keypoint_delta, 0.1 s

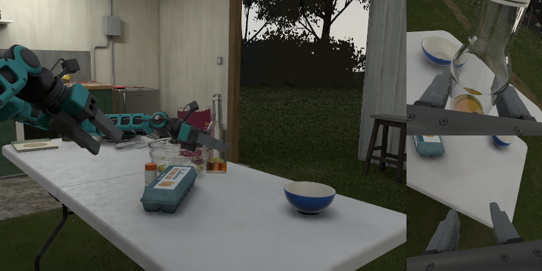R -194 154 769, 56 68 47, 83 -47 -31, 48. L 56 239 1132, 89 25 -39, -32 -27 -91, 64. Camera 434, 0 18 98, 100 -1 0

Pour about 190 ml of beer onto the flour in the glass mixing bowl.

R500500500 L517513456478517486494494463
